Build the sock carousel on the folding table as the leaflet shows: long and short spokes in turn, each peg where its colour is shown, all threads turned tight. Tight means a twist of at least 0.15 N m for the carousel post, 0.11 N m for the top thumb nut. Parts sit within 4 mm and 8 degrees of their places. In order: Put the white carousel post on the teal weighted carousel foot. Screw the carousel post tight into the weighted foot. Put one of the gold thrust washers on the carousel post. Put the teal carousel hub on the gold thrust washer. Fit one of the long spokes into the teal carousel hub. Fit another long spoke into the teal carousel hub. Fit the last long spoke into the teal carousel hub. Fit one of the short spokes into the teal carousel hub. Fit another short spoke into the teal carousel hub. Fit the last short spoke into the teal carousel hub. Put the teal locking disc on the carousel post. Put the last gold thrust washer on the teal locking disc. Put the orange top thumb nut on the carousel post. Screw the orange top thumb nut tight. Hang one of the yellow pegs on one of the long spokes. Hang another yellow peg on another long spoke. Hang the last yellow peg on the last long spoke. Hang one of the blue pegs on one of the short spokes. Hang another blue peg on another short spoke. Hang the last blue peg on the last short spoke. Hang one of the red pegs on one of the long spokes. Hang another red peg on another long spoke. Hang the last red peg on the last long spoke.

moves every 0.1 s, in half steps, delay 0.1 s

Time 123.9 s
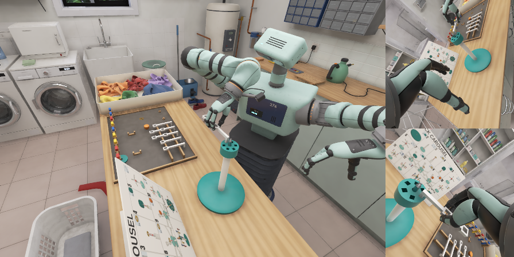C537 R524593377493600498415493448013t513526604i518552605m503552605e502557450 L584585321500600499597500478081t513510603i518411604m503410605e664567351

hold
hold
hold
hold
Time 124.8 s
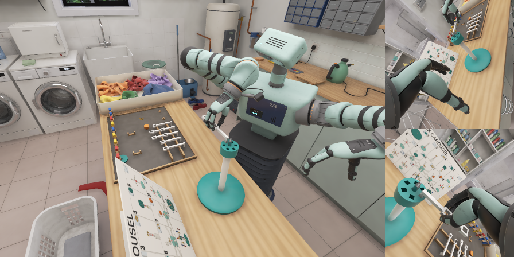C537 R523593377493600497415492448013t513526604i518552605m503552605e501557450 L585585321500600499597500478081t513510603i518411604m503410605e664567351

R497506501507502486500
R496508503504502488500
R498508504498500495500
R499508506496500498500
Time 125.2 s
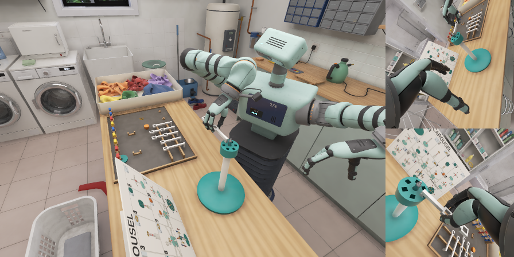C537 R523594377500600501414500448013t513526604i518552605m503552605e501558450 L585585321500600499597500478081t513510603i518411604m503410605e664567351

R499508506496500498500
hold
hold
hold
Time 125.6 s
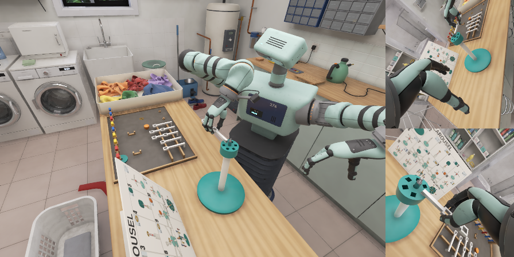C537 R523596377501600499414500448013t513526604i518552605m503552605e499560451 L585585321500600499597500478081t513510603i518411604m503410605e664567351

R501498503t501509497i499493498m500497499
Rt501500500i500499500m500499500
Rt500499500i500501500m500501500
Rt500499500i500502500m500502500
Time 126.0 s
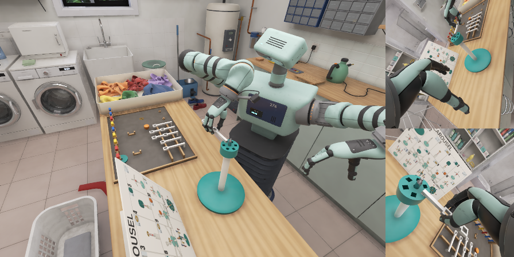C537 R523597377501600499414500448015t514525605i518553605m503553605e499560451 L585585321500600499597500478081t513510603i518411604m503410605e664567351

Rt500499500i500502500m500503500
Rt500498500i500503500m500503500
Rt500492500i500508500m500508500
Rt499492500i500508500m500508500
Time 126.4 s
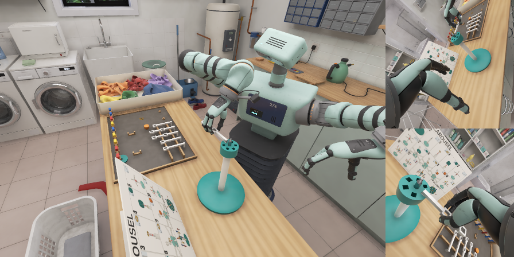C537 R523597377501600499414500448019t513523605i518555605m503555605e499560451 L585585321500600499597500478081t513510603i518411604m503410605e664567351

hold
Ri500503500
hold
Rt500499500
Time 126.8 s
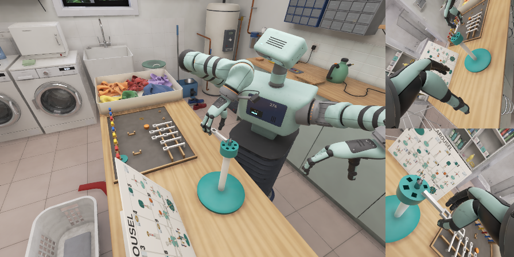C537 R523596377501600499414500448035t513516605i518563606m503563605e499560451 L585585321500600499597500478081t513510603i518411604m503410605e664567351

R505498507500506500500
R517502511500514500500
R531502513500522500500
R540498513500528500500
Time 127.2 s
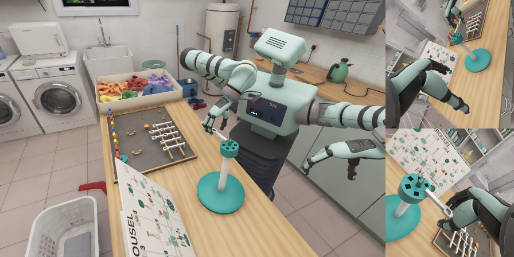C537 R527597378501600499410500457035t513515605i518563606m503563605e503556450 L584585321500600499597500478081t513510603i518411604m503410605e664567351

R546496512500532500500
R550496507500536500500
R549496500500536500500
R547496492500534500500
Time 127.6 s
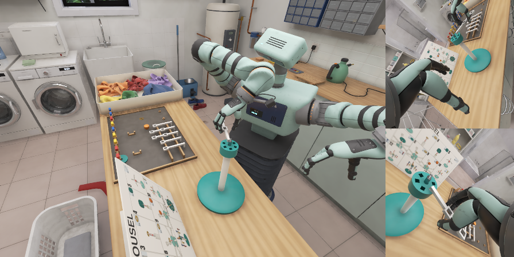C537 R536597380501600499402500479036t513515605i518564606m503563605e513548447 L585585321500600499597500478081t513510603i518411604m503410605e664567351

R541496489500530500500
R532496489498524499500
R521482495498516499500
R506454501
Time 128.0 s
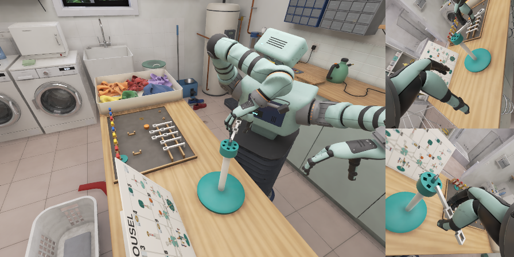C537 R545596377501600498400501501036t513515605i518564606m503563605e530542441 L585585321500600499597500478081t513510603i518411604m503410605e664567351

R479444516500490500500
R439454537500468500500
R409472553500454500500
R396488560500448500500e367552578
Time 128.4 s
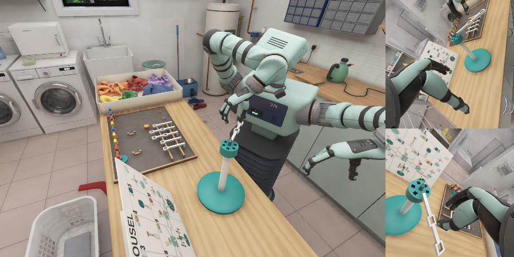C537 R536587381501600498401501485036t513515605i518564606m503563605e523540448 L585585321500600499597500478081t513510603i518411604m503410605e664567351

R393498561501444503500e369576582
R395502562501444503500
R401512562502444501500
R406524567502440501500
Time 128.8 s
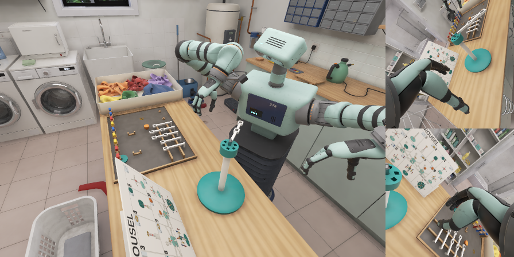C537 R510588395501600499419500441036t513515605i518564606m503563605e490560473 L584585321500600499597500478081t513510603i518411604m503410605e664567351

R413540570502438501500
R424558571502436501500
R433572571502436501500
R442578571502438501500
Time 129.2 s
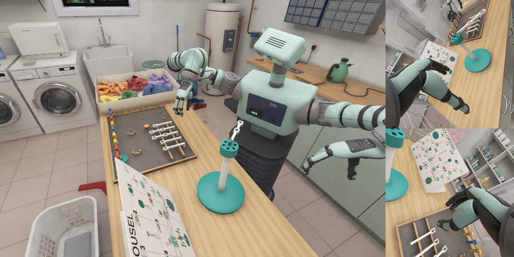C537 R492600410500600499456499410036t513515605i518564606m503563605e482580500 L584585322500600499597500478081t513510603i518411604m503410605e664567351

R449582571502438501500
R450584569500438500500
R448584568500438500500
R449584566502438501500
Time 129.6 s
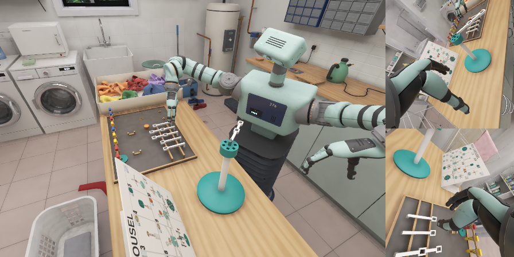C537 R480619425500600499502499400036t513515605i518564606m503563605e487584521 L585585322500600499597500478081t513510603i518411604m503410605e664567351

R452588561502442501500
R460592554502450501500
R471584539502464501500
R487568522502480501500
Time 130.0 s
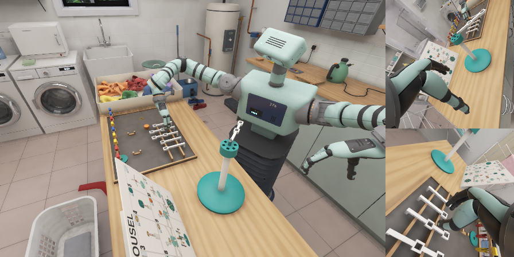C537 R470639436501600500538499407036t513515605i518564606m503563605e488589523 L584585322500600499597500478081t513510603i518411604m503410605e664567351

R496542512
R502516505501498503500
hold
hold
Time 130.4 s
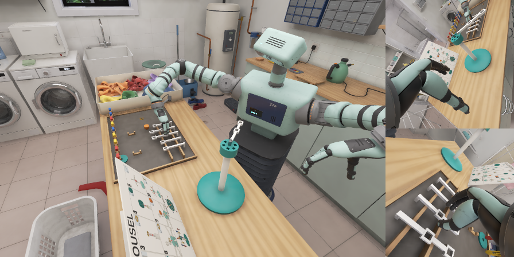C537 R469645438500600500541500409036t513515605i518564606m503563605e487591523 L584585322500600499597500478081t513510603i518411604m503410605e664567351

R503496499500500500500
R503504499t500505500i500494500m500495500
R503520499
R503526499t500505500i500494500m500495500
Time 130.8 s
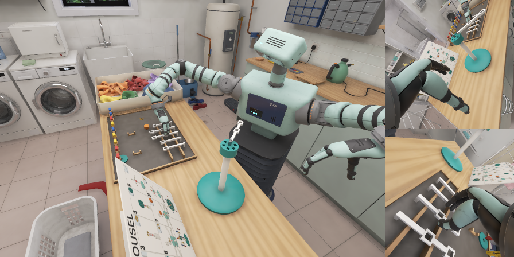C537 R470646437500600500541500409031t513517605i518561606m503561605e487591523 L584585322500600499597500478081t513510603i518411604m503410605e664567351

R503522499t500504500i500494500m500495500
R504514500498500499500t500504500i500494500m500495500
R504508502t500504500i500494500m500495500
R502502501500500500500t500504500i500494500m500495500
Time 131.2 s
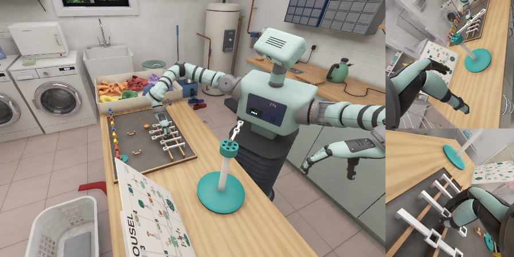C537 R470651437500600499541499409018t513523605i518553606m503554605e487594523 L584585322500600499597500478081t513510603i518411604m503410605e664567351

R502498501t500504500i500494500m500495500
Rt500499500i500499499m500495500
Rt500505498i499495498m500499499
Rt501513496i499492497m501498498
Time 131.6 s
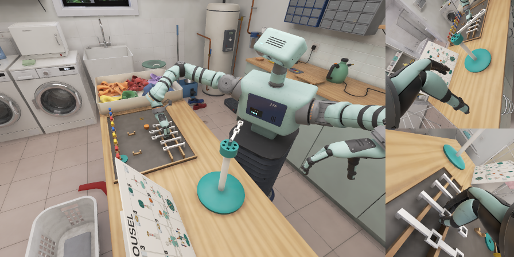C537 R470652437500600500541500409016t513522605i518550605m503550606e487594523 L584585322500600499597500478081t513510603i518411604m503410605e664567351

Rt502521494i499488496m501497498
Rt502521493i499487495m500495498
Ri499486495m500494498
Rt502519494
